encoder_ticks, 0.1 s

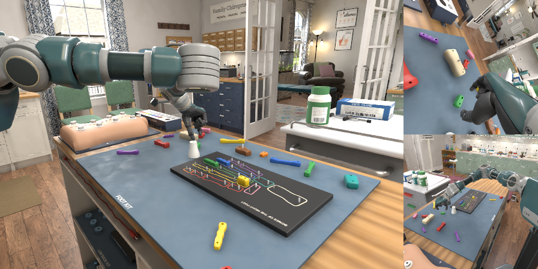R joints 18 86 -34 110 42 -64 54, 464 -484 67, -11 -24 -96, 92 -39 -1, 33, tips 15 14 125, 15 80 125, 7 44 74, -10 40 66, -21 39 60. Torso joints 723. Base. Camera -478 -523 362, 95 2 -30, 1 -100 -4
2258,3030,1666,3294,2524,1319,2658,33,15,14,125,15,80,125,7,44,74,-10,40,66,-21,39,60,723,0,0,2048

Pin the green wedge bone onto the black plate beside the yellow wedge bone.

2255,3029,1663,3294,2517,1324,2664,33,15,14,125,15,80,125,7,44,74,-10,40,66,-21,39,60,722,0,0,2048
